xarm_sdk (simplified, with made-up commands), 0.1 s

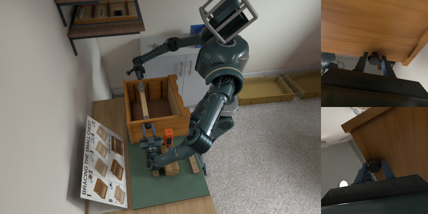R 515 -69 979, -25 97 0, -18 -5 -98, 39. L 415 317 979, 24 -94 24, 96 26 8, 39. Base. Camera 297 946 1850, 5 -67 -75, -100 -8 0
right.set_servo_cartesian([515.0, -68.9, 978.8, -90.2, 10.9, 14.5])
right.set_gripper_position(299)
left.set_servo_cartesian([415.1, 316.7, 978.6, 19.3, 75.4, -56.0])
left.set_gripper_position(299)
base.move(0.0, 0.0, 0.0)

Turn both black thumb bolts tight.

right.set_servo_cartesian([515.0, -68.7, 978.9, -90.2, 11.0, 14.5])
right.set_gripper_position(206)
left.set_servo_cartesian([414.9, 316.5, 978.7, 19.3, 75.4, -56.1])
left.set_gripper_position(206)
